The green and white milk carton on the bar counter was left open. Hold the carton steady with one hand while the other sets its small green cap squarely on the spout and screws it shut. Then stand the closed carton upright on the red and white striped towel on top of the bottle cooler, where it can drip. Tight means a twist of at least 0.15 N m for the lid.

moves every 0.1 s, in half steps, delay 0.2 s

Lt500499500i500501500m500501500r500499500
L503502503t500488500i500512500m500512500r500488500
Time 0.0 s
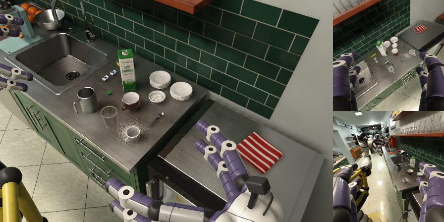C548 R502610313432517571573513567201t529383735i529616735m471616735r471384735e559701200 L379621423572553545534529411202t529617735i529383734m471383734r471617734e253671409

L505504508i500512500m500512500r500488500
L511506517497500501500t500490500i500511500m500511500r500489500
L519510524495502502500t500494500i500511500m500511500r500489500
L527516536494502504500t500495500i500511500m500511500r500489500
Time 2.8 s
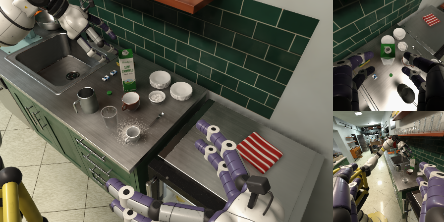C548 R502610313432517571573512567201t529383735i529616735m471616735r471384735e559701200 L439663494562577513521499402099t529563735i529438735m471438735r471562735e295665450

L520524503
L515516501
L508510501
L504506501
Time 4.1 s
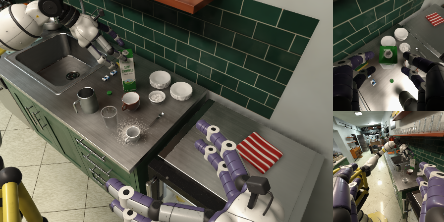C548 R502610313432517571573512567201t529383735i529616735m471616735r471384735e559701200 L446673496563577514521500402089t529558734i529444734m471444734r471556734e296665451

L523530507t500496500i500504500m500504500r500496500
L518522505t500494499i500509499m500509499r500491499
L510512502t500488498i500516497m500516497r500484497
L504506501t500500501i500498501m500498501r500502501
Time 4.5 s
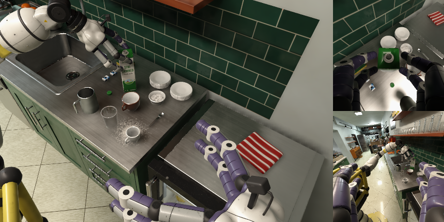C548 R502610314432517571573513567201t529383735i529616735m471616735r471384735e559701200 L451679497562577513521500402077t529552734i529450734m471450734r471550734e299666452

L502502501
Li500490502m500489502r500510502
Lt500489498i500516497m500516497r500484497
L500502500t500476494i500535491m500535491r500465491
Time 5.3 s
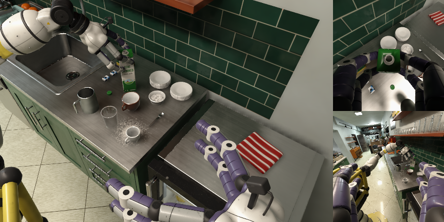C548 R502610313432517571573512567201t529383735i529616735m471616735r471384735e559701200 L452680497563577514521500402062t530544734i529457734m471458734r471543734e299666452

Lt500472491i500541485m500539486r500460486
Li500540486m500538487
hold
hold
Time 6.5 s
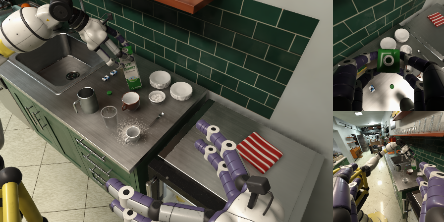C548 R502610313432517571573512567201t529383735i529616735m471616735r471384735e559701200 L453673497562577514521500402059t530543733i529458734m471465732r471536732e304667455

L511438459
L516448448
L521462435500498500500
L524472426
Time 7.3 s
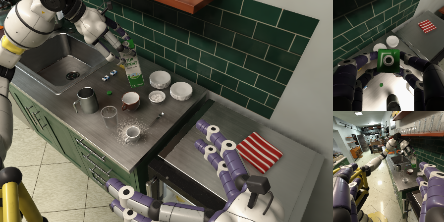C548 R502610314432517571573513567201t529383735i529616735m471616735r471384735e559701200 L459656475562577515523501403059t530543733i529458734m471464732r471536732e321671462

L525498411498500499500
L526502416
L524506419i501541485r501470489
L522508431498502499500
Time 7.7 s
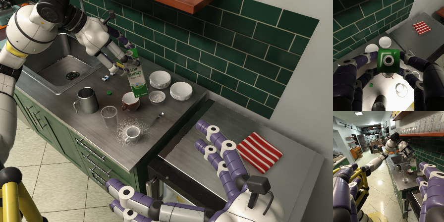C548 R502610313432517571573513567201t529383735i529616735m471616735r471384735e559701200 L465656456562576518526501403059t530543733i529458734m471464732r471536732e330671465

L516514446
L513518456
L508520469497502501500
L505518481
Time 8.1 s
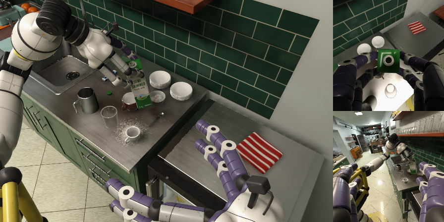C548 R502610313432517571573513567201t529383735i529616735m471616735r471384735e559701200 L469658443562576518526501404059t530543733i529458734m471464732r471536732e337672466

L504514491
L499510497
hold
L498498499
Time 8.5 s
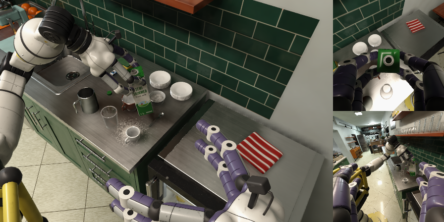C548 R502610313432517571573513567201t529383735i529616735m471616735r471384735e559701200 L470662439561577517526501403059t530543733i529458734m471464732r471536732e337673466

hold
L500498500501500498500
hold
hold
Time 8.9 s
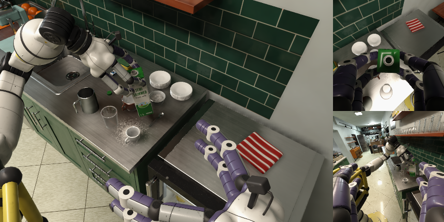C548 R502610313432517571573512567201t529383735i529616735m471616735r471384735e559701200 L470663439561577516526500403059t530543733i529458734m471464732r471536732e336673466

L494502498
L487510495
L477520493t499473491i501541484m501530489r501470489
L469530490i501541484m501530489r501470489
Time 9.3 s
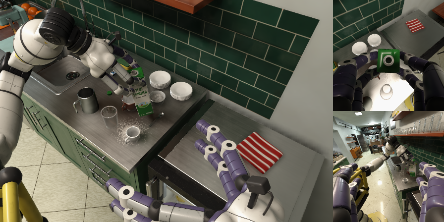C548 R502610313432517571573513567201t529383735i529616735m471616735r471384735e559701200 L469664439562577517526500403059t530543733i529458734m471464732r471536732e334673465

L469536492i501541484m501530489r501470489
L473538492i501541485m501530490r501470490
L484536496i501541485m501530490r501470490
L496534499499500502500i501541484m501530489r501470489
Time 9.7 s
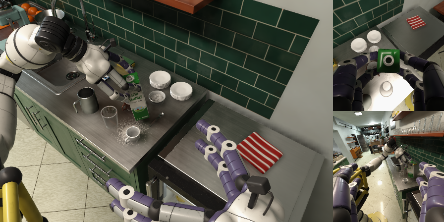C548 R502610313432516571573512567201t529383735i529616735m471616735r471384735e559701200 L464671438562577517526501403059t530543733i529458734m471464732r471536732e320671462

L504526501498500506500i501541484m501530489r501470489
L510518502496500505500i501541484m501530489r501470489
L515508506497500507500i501541484m501530489r501470489
L518502505498500512500i501541484m501530489r501470489
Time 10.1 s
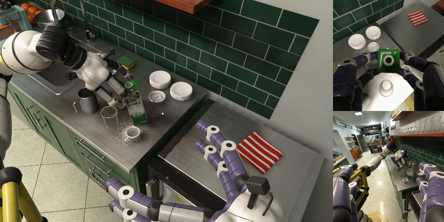C548 R502610313432517571573512567201t529383735i529616735m471616735r471384735e559701200 L463678437560578517526500403059t530543733i529458734m471465733r471536732e319672461

L523498507498500512500i501541484m501530489r501470489
L524498505498498512500i501541484m502530489r501470489
L516498504499498508500i501541484m502529489r502470490
L512498502500498504500i502541484m502530489r502470489
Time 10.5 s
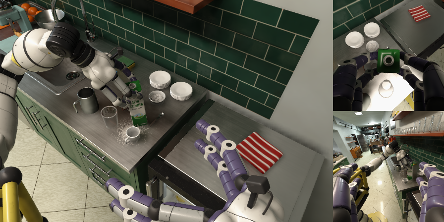C548 R502610313432517571573513567201t529383735i529616735m471616735r471384735e559701200 L467679438554583514526500403059t530543733i529458734m471465733r471536732e333675465

Li502541484m502529489r502470489
L500498500500500500500i502541484m502529489r502470489
Li502541484m502529489r502470490
L500498500i502541484m502530489r502470490
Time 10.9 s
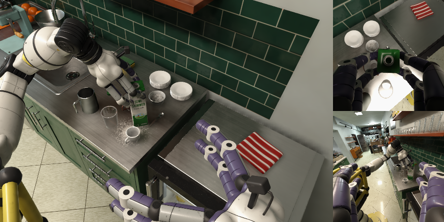C548 R502610313432517571573512567201t529383735i529616735m471616735r471384735e559701200 L469679439551585514527500404059t530543733i529458734m471465733r471536733e338676466

L500502500t499479494i501532490m501522493r501477493
Lt500493498i500511497m500508498r500492498
Lt500501500i500499500m500499500r500501500
Lt500503500i500497500m500497500r500503500
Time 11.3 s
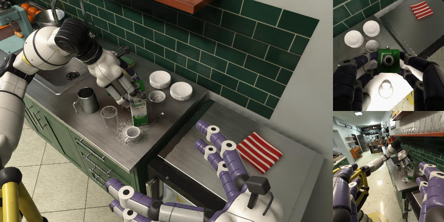C548 R502610313432517571573512567201t529383735i529616735m471616735r471384735e559701200 L469679439551585514526500404059t530543733i529458734m471465733r471536733e338676466

Lt500504500i500496500m500494500r500505500
Lt499509500i500491500m500483501r500515501
L500500500t499510500m500486501
Lt499506500m500490501r500510501
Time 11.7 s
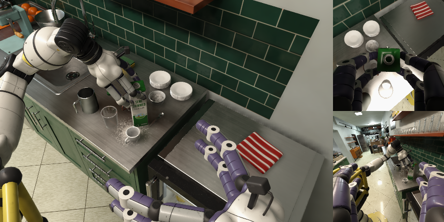C548 R502610313432517571573512567201t529383735i529616735m471616735r471384735e559701200 L469679439551585514526500404068t530548734i529454734m471460733r471540733e338676466

Rt500506500i500494500m500494500r500506500 Lt500502501i500496501m500494501r500506501
R499502504t500512500i500488500m500488500r500512500 L498494499
R498506510t500511500i500489500m500489500r500511500 L493488497
R495512519498502499500t500509500i500489500m500489500r500511500 L486478497i500499500e504492501
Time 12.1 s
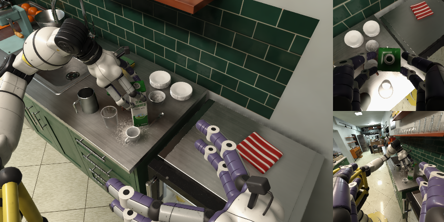C548 R502610313432517571573512567200t529387735i529613735m471612735r471387735e559701200 L469679439551585514526500404084t529556734i529446734m471447734r471553734e338675466

R492518527499504497500t500506500i500489500m500489500r500511500 L482470495r500501500e504490500
R489522534499506497500t500505500i500489500m500489500r500511500 L476458495499498502500e506486500
R490530543499506497500t500506499i500490499m500490499r500510499 L470452495497496501500
R488536553499506497500t500507500i500489500m500489500r500511500 L468450500493488502500
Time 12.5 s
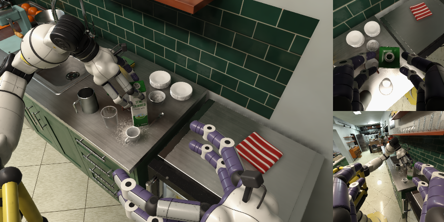C548 R500613318433518572574512566171t529400735i529597735m471597735r471403735e559702202 L466674438551585514527500404085t530556735i529445735m471445735r471555735e338673466

R483538560500508496500t500508500i500489500m500489500r500511500 L467456507487478501500t500494500i500506500m500506500r500494500
R484542564500510496500t500508500i500488500m500488500r500512500 L472466517480468503500t500488500i500512500m500512500r500488500
R484542564499510497500t500509500i500488500m500488500r500512500 L473474526473458503500t500488500i500512500m500512500r500488500
R483544566499510497500t500509500i500488500m500488500r500512500 L477484538469446503500t500488500i500512500m500512500r500488500
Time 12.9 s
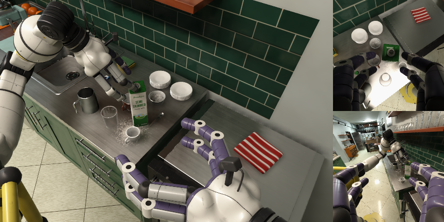C548 R498621330437520575577511562149t529409735i529584735m471584735r471416735e558704206 L459664439550586514537493407079t530552735i529447735m471448735r471552735e339671466

R483544566500510496500t500509500i500488500m500488500r500512500 L478492545464436503500t500488500i500513500m500512500r500488500
R483542566500512496500t500509500i500495500m500495500r500505500 L480498548464430503500t500496499i500506499m500506499r500494499
R484542564499512497500t500510500i500495500m500495500r500505500 L481502549466428504500t500487496i500519495m500519495r500481495
R481544566499512497500t500510500i500496500m500496500r500504500 L481506549468428505500t500497499i500505499m500504499r500496499e494488498
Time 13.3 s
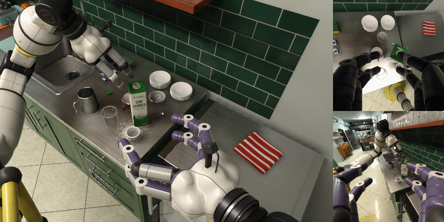C548 R495630344442523578581509558123t529420735i529569735m471569735r471431735e556706211 L453661446543590511571474434047t530536735i529463735m471463735r471537735e340670467

R483546566500510496500t500510500 L481512550470426506500t500488498i500516496m500516496r500485496e484482496
R484544564500510496500t500502500i500494500m500494500r500506500 L479518550472426506500t500503503i500494503m500494503r500506503e476484495
R483542566500512496500t500510499i500482498m500482498r500518498 L480526548473424504500t500503502e472488494
R481544568501512498500t500504500i500495500m500495500r500505500 L481534549474424505500t500506502e474494494
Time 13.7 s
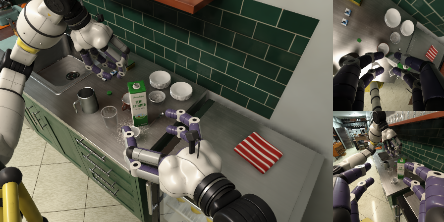C548 R491639358448525582585508552106t529433735i529565735m471565735r471435735e554708216 L449663457534594509594467487025t530527732i529476732m471476731r471525731e338667466

R481544566501512498500t500502500i500505500m500505500r500495500 L480538548476426506500e474498494
R485544567501512496500 L481542549478424507500e476500495
R483544566501510496500t500498500 L480544548481424505500e482498495
R483544566501510496500 L480546546483424506500e482500495
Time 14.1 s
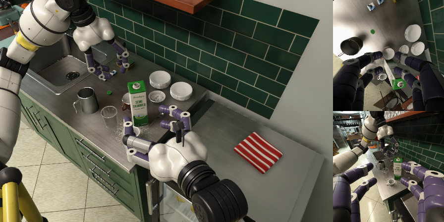C548 R488649373454526585589506546098t529437734i529560734m471560734r471440734e551710223 L445670467525597506585475545039t530532735i529468735m471468735r471532735e333666465

R483544566501512498500 L482546547484424507500e482500495
R483544566501512498500 L481546549486422509500e488500498
R481542566503512497500 L482544547486424509500e493496497
R484544564501512496500 L484546543488424508500
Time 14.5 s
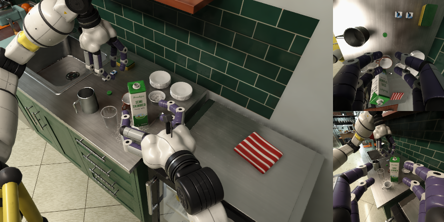C548 R485658387460527588592505540103t529436734i529564734m471564734r471436734e547713230 L440680477517598504547488588039t530533735i529468735m471468735r471533735e330666464

R483546566501510498500 L482550540492424510500
R485542567503510499500 L484558537495430509500
R484544564503510497500e468526539 L489562528495434509500
R485538556503510497500 L492564521497442507500
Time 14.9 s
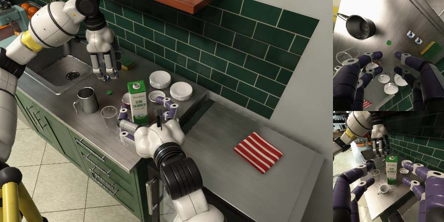C548 R481667401466527590594502534103t529435734i529564734m471564734r471436734e542716238 L436691486508600501493499600039t530533735i529468735m471468735r471533735e330667464

R487532546503510499500 L497562514497452507500
R490526537503508499500 L499554504498462506500
R492522531501506498500 L499546502500472504500
R496514522 L500532500501482503500
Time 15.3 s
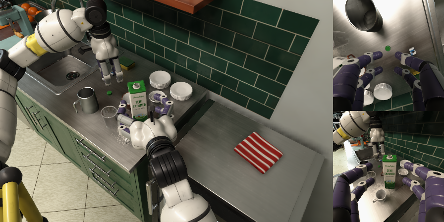C548 R479675413472526592596501529103t529435734i529564734m471564734r471436734e537720245 L434704490502600500453501588039t530533735i529468735m471468735r471533735e329669464

R497508514502504501500 L500520500500490500500
L500508500
hold
L500500500500500500500
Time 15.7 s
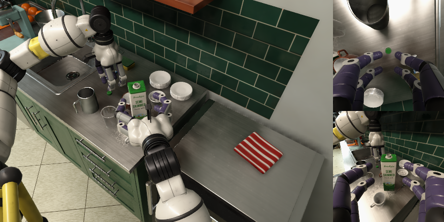C548 R478678417474526593596500526103t529435734i529564734m471564734r471436734e535721247 L434710490500600500442500582039t530533735i529468735m471468735r471533735e328670464

hold
hold
L500506500
L501514498
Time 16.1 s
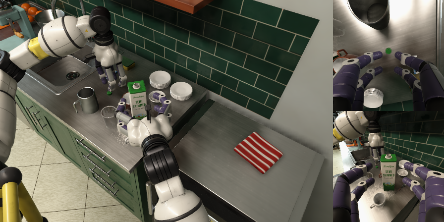C548 R478678417475525593597500526103t529435734i529564734m471564734r471436734e535721247 L434710490500600500442500582039t530533735i529468735m471468735r471533735e328670464

L500528500
L500538500
L500538500
L498532499
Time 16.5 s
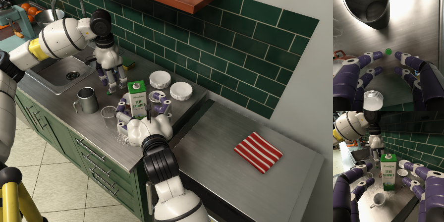C548 R478678417475525593597500526103t529435734i529564734m471564734r471436734e535721247 L434716490500600500442500582039t530533735i529468735m471468735r471533735e327671464

L500524500
L500520500
L501512498
L501508498
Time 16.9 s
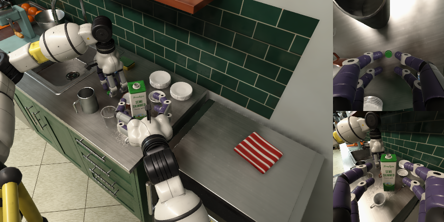C548 R478678417475525593597500526103t529435734i529564734m471564734r471436734e535721247 L434721490500600500442500582039t530533735i529468735m471468735r471533735e325672463

L500508500i500499500
hold
Lm500499500
hold
Lt500494500i500505500m500506500r500494500
L500504500t500488500i500511500m500511500r500488500
Lt500488500i500512500m500512500
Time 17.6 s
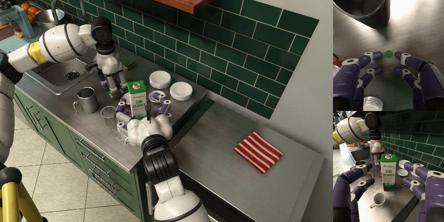C548 R478677417475525593597500526103t529435734i529564734m471564734r471436734e535721247 L434721489500600500442500582039t530532735i529468734m471468734r471533734e325672463

L500502500t500498499i500502499m500502499r500498499
Lt500496498i500506498m500505498r500495498
Lt500493496i500511495m500509496r500491496
Lt500491497i500513496m500511496r500489496
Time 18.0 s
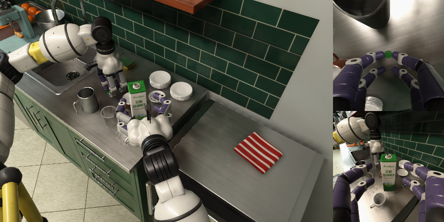C548 R478678417475525593597500526103t529435734i529564734m471564734r471436734e535721247 L434721489500600500442500582023t530524734i529475734m471477734r471523734e325672463

Lt500493498i500510497m500506498r500494498
Lt500496499i500505499m500498501r500502501
R499502502t500501500
R500506506 L502498501t500497499i500504499m500495502r500505502
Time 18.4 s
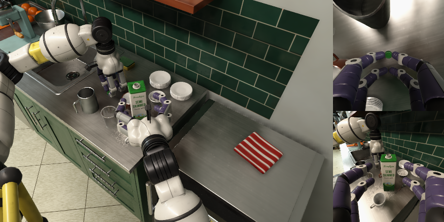C548 R478677417475525593597500526103t529435734i529564734m471564734r471436734e535721247 L434721489500600500442500582020t530522734i529476734m471486731r471514731e325672463

R497512514i500499500m500499500r500501500 L503492499
R492522527t500505500i500493500m500493500r500507500 L504478495t500496499i500506498m500499500r500501500
R488532538500502500500i500495500m500495500r500505500 L508462490
R487540546t500501500i500498500m500498500r500502500 L515446482500498500500e524486505
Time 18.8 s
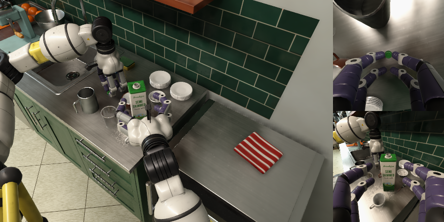C548 R477679419475526593597500526102t529436734i529564734m471564734r471436734e534721248 L435720489500600500442500582021t530522734i529476734m471482732r471518732e326672463

R488542549t500509499i500488499m500488499r500512499 L524434477500496500500m500501500r500499500e534476507
R488536547t500505500i500496500m500496500r500504500 L530422471t500495499i500508498m500502500r500498500e543478510
R489528541t500508499i500489499m500489499r500511499 L534418466499496502500t500494498i500509497m500503499r500497499e556474511
R492514527t500502501i500500501m500500501r500500501 L529434468499496502500t500495498i500508498m500501500r500499500e547468507
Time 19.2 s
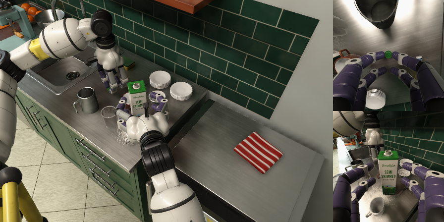C548 R475687429475526593597500526085t529444734i529555734m471555734r471445734e528724254 L438708485501600500441500581020t530522734i529476734m471483732r471518732e332668465

R496510516t500507499i500489499m500489499r500511499 L522450476t500496498i500506498m500499500r500501500e529464503
R498504512t500500501i500502501m500502501r500498501 L519458479500498500500e522460500
R498504512500502500500i500502500m500502500r500498500 L516460480e520460499
R498506510t500498501 L522454476498498499500e520456497
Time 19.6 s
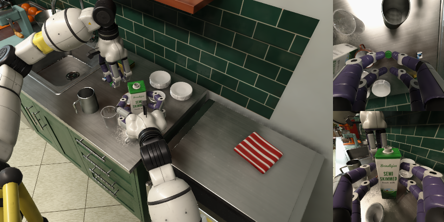C548 R473690435475526593597500525071t529451734i529547734m471547734r471453734e526724257 L444694479500600500439500579020t530522734i529476734m471483732r471517732e339661466

R497500507i500502500m500502500r500498500 L525442473498496499500e527444496
R499502504t500508500i500493500m500493500r500507500 L530432467500496500500e531436492
R499500504t500512500i500488500m500488500r500512500 L535424464500496500500e534430489
Rt500513500i500488500m500488500r500512500 L538418461500496500500e540422485
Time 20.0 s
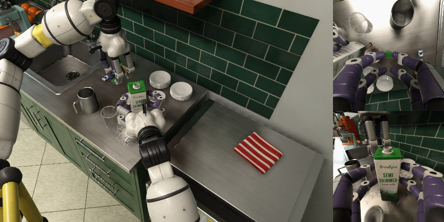C548 R473691436476526594597500525077t529449735i529552734m471552734r471448734e525724258 L449684474500600500437500578020t530522734i529476734m471483732r471517732e344650465

Rt500500499i500495500m500501500r500505500 L540416457500496500500e539418481
R502500501t500511496i500484496m500484496r500515496 L541418454500496500500e538420478
Rt500523492i500469490m500468490r500530490 L545430451501494498500e538418474
Rt500531490i500458485m500457485r500541485 L549448450501494498500e531420469
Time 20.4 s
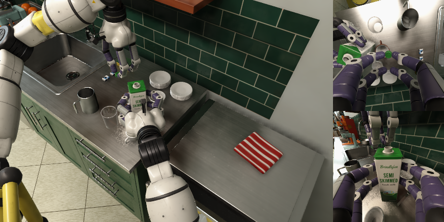C548 R472691437476526594597500525064t529455735i529545735m471546735r471456735e524724258 L457667465500600500435500576020t530522734i529476734m471483732r471517732e352633461

L550466447501494498500i500507498e530432471
L550482447501494498500e534452479
L547500450499494497500e533472487
L543510454499496497500
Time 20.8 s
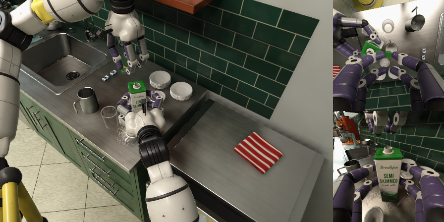C548 R473691437476526594597500525059t529458734i529543734m471543734r471458734e524724258 L467657455499600501431499573020t530522734i529477734m471483732r471517732e360619455

L533514463499496497500
L525516475
L515516484
L509514493
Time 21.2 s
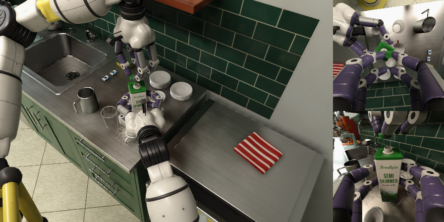C548 R473691437476526594597501525059t529458734i529543734m471543734r471458734e524724258 L475658446499600501428499570020t530522734i529477734m471483732r471517732e366616453

L503508499
L500506500
Lt500496499i500506498m500500501r500500501
hold
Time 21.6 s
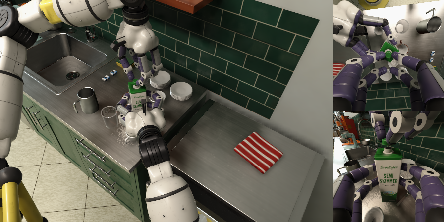C548 R473691437476526594597501525059t529458734i529543734m471543734r471458734e524724258 L477661444500600501428499570020t530522734i529477734m471483732r471517732e366616453

hold
hold
hold
L502502501
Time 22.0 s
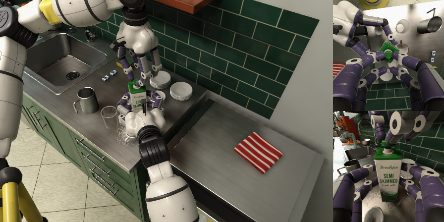C548 R473691437476526594597501525059t529458734i529543734m471543734r471458734e524724258 L477661444500600500428500570020t530522734i529477734m471483733r471518733e366617454

L502506501
L502508501
L502510501
L502510501
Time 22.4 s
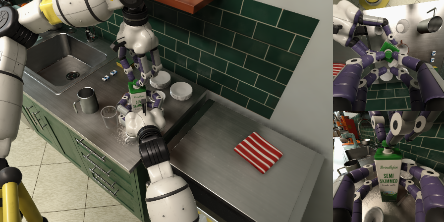C548 R473691437476526594597501525059t529458734i529543734m471543734r471458734e524724258 L477662444500600500428500570020t530522734i529477734m471483733r471518733e366617454

L500510500
L501508498t500497499i500504499
Lt500499500i500502500
Lt500501500i500499500m500499500r500501500
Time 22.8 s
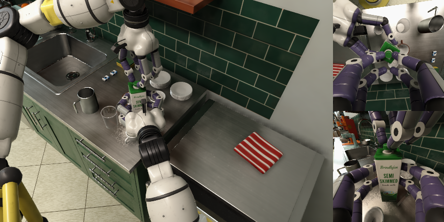C548 R473691437476526594597501525059t529458734i529543734m471543734r471458734e524724258 L477664444500600500428500570020t530522734i529477734m471483733r471518733e366618454

Lt500503500i500497500m500496500r500504500
Lt500505500i500495500m500494500r500506500
hold
Li500498500m500495501r500505501
